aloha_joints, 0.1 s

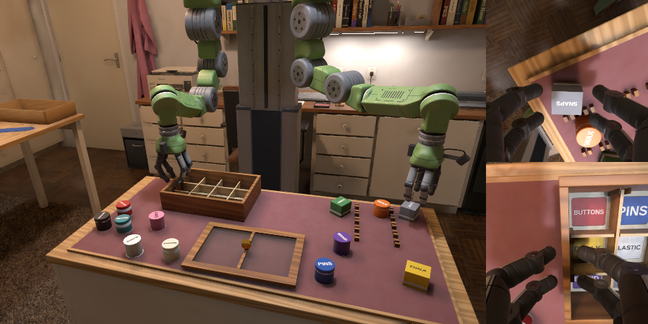R joints -2 -24 61 72 126 141 39, 443 -180 900, -1 0 -100, 1 100 0, 22, tips 18 -19 146, 18 19 146, -18 19 146, -18 -19 146. L joints 48 -1 70 29 138 121 -114, 399 550 912, 0 0 -100, 91 -42 0, 54, tips 18 35 146, 18 -34 146, -18 -35 146, -18 35 146. Torso joints 761. Base. Camera 1302 341 1374, -87 -29 -40, -30 95 -3
[0.834, -0.022, 1.228, 0.504, 2.414, 2.114, -1.995, 0.42, 0.018, 0.035, 0.146, 0.018, -0.034, 0.146, -0.018, -0.035, 0.146, -0.018, 0.035, 0.146, -0.043, -0.414, 1.067, 1.251, 2.194, 2.458, 0.673, 0.17, 0.018, -0.019, 0.146, 0.018, 0.019, 0.146, -0.018, 0.019, 0.146, -0.018, -0.019, 0.146, 0.761, 0.000, 0.000, 0.000]

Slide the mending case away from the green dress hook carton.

[0.834, -0.023, 1.229, 0.504, 2.414, 2.114, -1.996, 0.43, 0.018, 0.035, 0.146, 0.018, -0.035, 0.146, -0.018, -0.035, 0.146, -0.018, 0.035, 0.146, -0.045, -0.404, 1.026, 1.264, 2.222, 2.418, 0.703, 0.18, 0.018, -0.019, 0.146, 0.018, 0.018, 0.146, -0.018, 0.019, 0.146, -0.018, -0.019, 0.146, 0.761, 0.000, 0.000, 0.000]
